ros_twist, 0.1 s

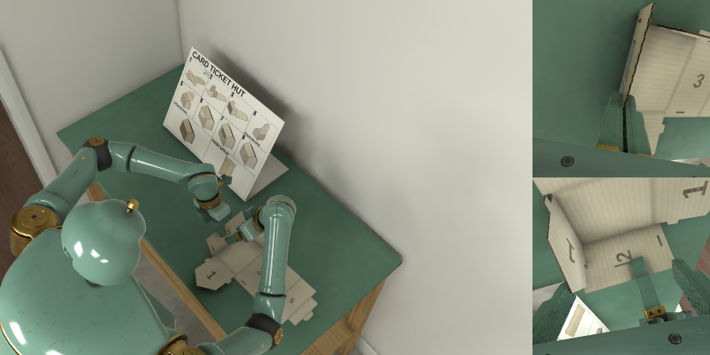R 511 -7 117, -7 50 -86, -99 6 11, 100. L 487 59 59, -2 -33 -95, -6 -94 33, 1. Base. Camera -83 -545 1483, 46 36 -81, 66 -75 4

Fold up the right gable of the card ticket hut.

right_twist: {linear: {x: -0.010, y: -0.027, z: 0.052}, angular: {x: 0.00, y: 0.00, z: 0.00}}
right_gripper: {position: 0.060}
left_twist: {linear: {x: 0.000, y: 0.000, z: 0.000}, angular: {x: 0.00, y: 0.00, z: 0.00}}
left_gripper: {position: 0.000}
cmd_vel: {linear: {x: 0.000, y: 0.000}, angular: {z: 0.00}}
